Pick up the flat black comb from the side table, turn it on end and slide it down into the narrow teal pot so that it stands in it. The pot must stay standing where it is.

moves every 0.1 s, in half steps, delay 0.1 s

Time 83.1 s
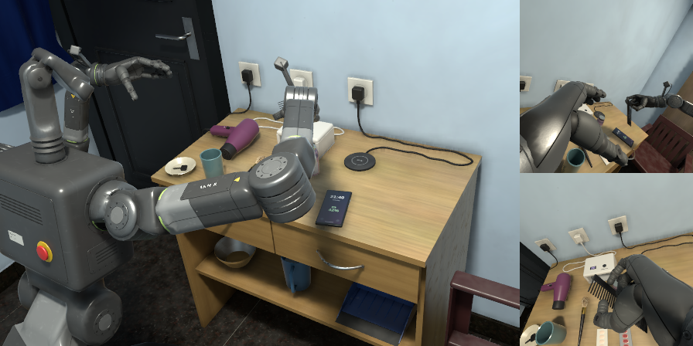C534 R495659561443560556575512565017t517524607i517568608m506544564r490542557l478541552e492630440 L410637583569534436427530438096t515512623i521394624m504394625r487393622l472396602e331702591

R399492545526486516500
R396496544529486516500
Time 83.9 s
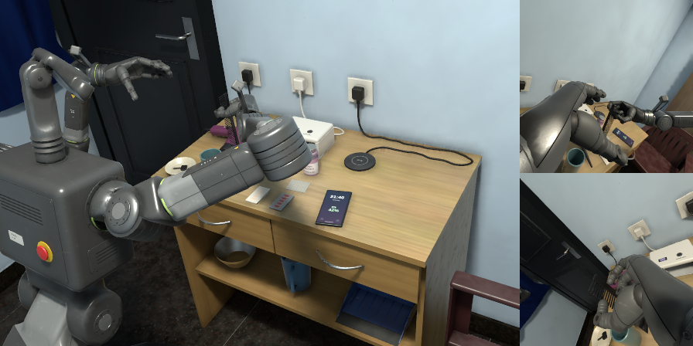C534 R454659580424525560562500579017t517524607i517568608m506544564r490542557l478541552e493622459 L410637583569535436427530438096t515512623i521394624m504394625r487393622l472396602e331702591

R424512549502500499500e468464594
R437514540t498503499e478488577
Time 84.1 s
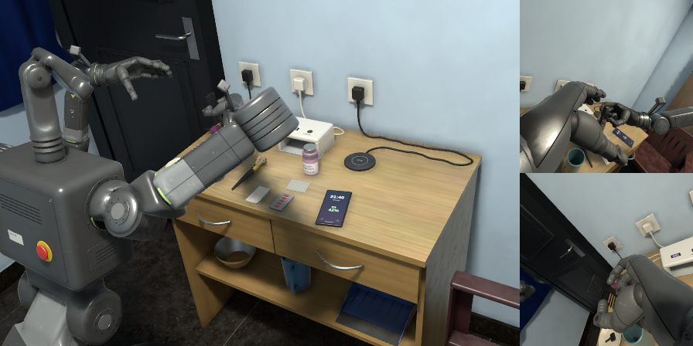C534 R446660586424525560562500579017t517524607i517568608m506544564r490542557l478541552e488613471 L409637584569534436428530438096t515512623i521394624m504394625r487393622l472396602e331701591

R450512533e484498563
R460510526e492508547
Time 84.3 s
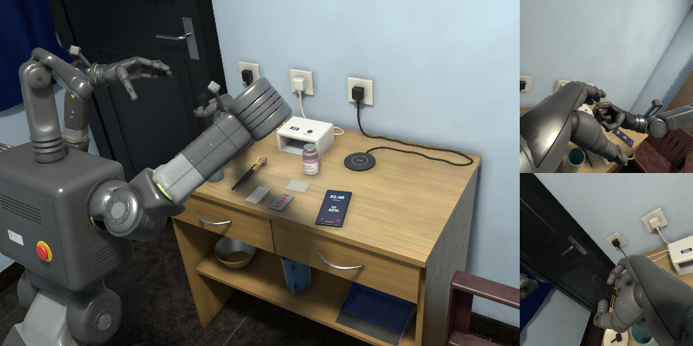C534 R440662590424525560561500579017t516524607i517568608m506544564r490542557l478541552e486612479 L409637584569534436428530438096t515512623i521394624m504394625r487393622l472396602e331702591

R468508518e497514534
R481504508
